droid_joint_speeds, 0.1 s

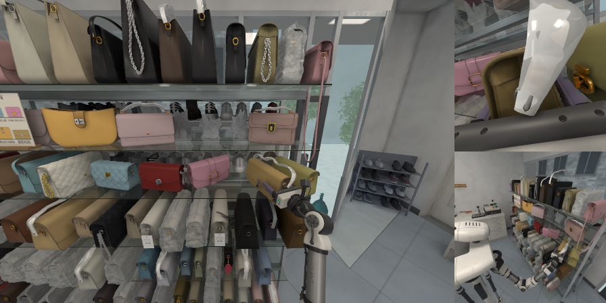R joints 47 40 -15 105 -110 58 -30, 853 -200 1171, 92 37 11, 37 -93 0, 74. Torso joints 659. Base. Head 0 17. Camera 263 0 1496, 96 0 -29, 0 -100 0

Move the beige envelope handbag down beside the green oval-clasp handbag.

[0.01, -0.01, 0.00, 0.01, 0.00, 0.01, 0.00, 0.16, 0.000, 0.000, 0.000, 0.00, 0.00, 0.00]
